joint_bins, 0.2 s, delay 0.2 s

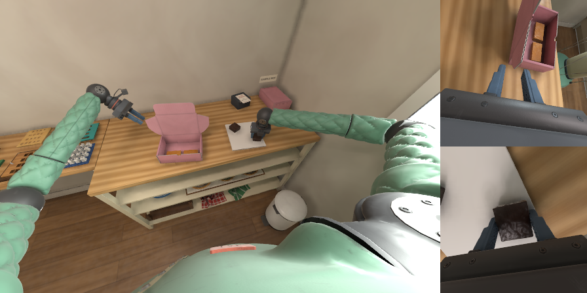R joints 57 65 -79 108 57 -70 68, 724 -426 30, 23 -8 -97, -35 -94 0, 55. L joints 52 37 -41 80 97 -95 -67, 865 234 191, -19 -64 -74, -98 18 9, 30. Torso joints 806. Base. Head -15 49. Camera 140 -22 711, 63 -17 -76, -26 -97 0

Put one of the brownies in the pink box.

136 131 130 135 135 120 127 126 128 128 128 128 128 128 128 70 128 128 128 128 128 128
